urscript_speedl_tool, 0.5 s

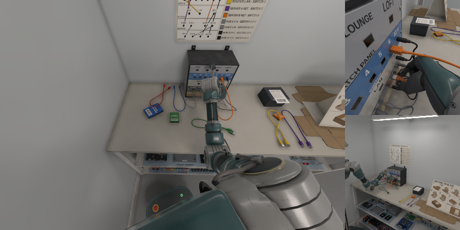R 265 550 564, -8 82 56, 100 10 0, 1, tips 16 36 124, 16 59 126, 6 45 62, -10 43 56, -22 42 51. Base. Camera 633, 0 82 58, 100 0 0

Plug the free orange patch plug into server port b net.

speedl(in_tool([0.005, -0.001, 0.002, -0.01, 0.00, 0.02]), a=5)
rq_move(255)
set_thumb([0.000, 0.016, -0.010])
set_index([0.002, -0.016, -0.010])
set_middle([0.000, 0.000, 0.000])
set_ring([0.000, 0.000, 0.000])
set_little([0.000, 0.000, 0.000])
set_base([0.000, 0.000, 0.000])
